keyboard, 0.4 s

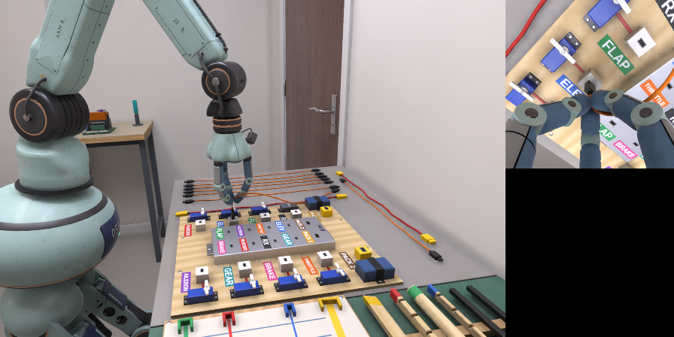R -57 290 685, 0 100 0, 46 0 -89, 2, tips 0 -8 146, 10 4 148, -8 5 147. Base. Camera 367, -1 31 95, 100 4 0

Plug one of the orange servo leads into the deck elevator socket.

> z17 thumb 0 -7 0 index 18 11 0 middle -5 2 0
